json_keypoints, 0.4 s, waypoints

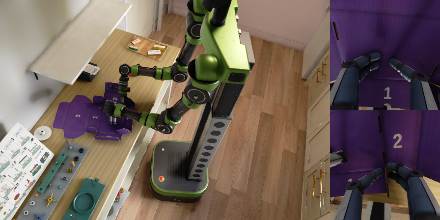R 478 -123 918, 3 0 -100, 0 -100 0, 9, tips 0 -13 145, 12 13 146, -12 14 147. L 521 8 878, 2 0 -100, -1 -100 0, 21, tips 0 19 144, 12 -19 145, -12 -20 145. Base. Camera 286 1043 2434, -5 -59 -80, -99 -4 9
{"right": {"points": [474.1, -123.6, 1038.1, 477.7, -108.7, 918.2, 477.6, -137.6, 918.1], "thumb": [0.0, -12.9, 144.6], "index": [11.5, 12.5, 146.2], "middle": [-11.5, 13.7, 146.8]}, "left": {"points": [518.9, 7.4, 998.0, 520.6, -12.7, 878.0, 520.9, 28.5, 878.1], "thumb": [0.0, 18.7, 143.5], "index": [11.5, -18.9, 145.2], "middle": [-11.5, -20.3, 145.0]}, "base": [0.0, 0.0, 0.000]}

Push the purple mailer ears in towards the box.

{"right": {"points": [574.8, -127.3, 1030.1, 583.1, -102.9, 910.5, 582.9, -150.8, 910.3], "thumb": [0.0, -22.5, 145.5], "index": [11.5, 22.1, 146.3], "middle": [-11.5, 22.3, 146.7]}, "left": {"points": [516.6, 7.9, 989.1, 518.1, -15.6, 869.0, 518.5, 32.3, 869.2], "thumb": [0.0, 23.1, 145.1], "index": [11.5, -22.0, 147.0], "middle": [-11.5, -22.0, 146.7]}}
